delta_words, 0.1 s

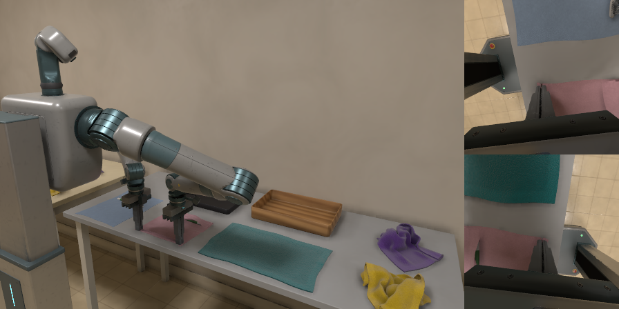R -209 719 1201, 0 100 0, -53 0 -85, 2. L -403 719 1311, 0 100 0, 49 0 87, 2. Base. Camera 1532, 0 28 96, 100 -1 0

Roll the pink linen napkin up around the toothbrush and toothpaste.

R right 1 up 9 away 2 close 2 L right 1 up 9 away 3 tipaway 0 close 2 B500500500
